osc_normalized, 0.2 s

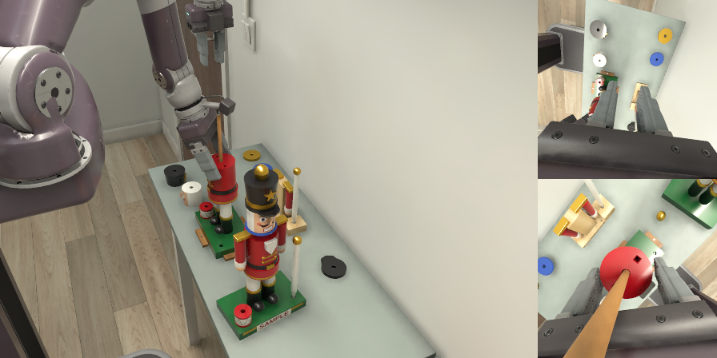R 378 16 199, 30 -22 -93, -61 -79 0, 71. L 440 213 359, 0 1 -100, 100 3 0, 29. Base. Camera 116 -797 780, 34 73 -59, 91 -42 1

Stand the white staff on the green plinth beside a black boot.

[-0.001, -0.001, 0.123, 0.000, 0.000, 0.000, -0.50, 0.016, -0.024, -0.020, -0.011, -0.002, 0.000, 0.38, 0.000, 0.000, 0.000]
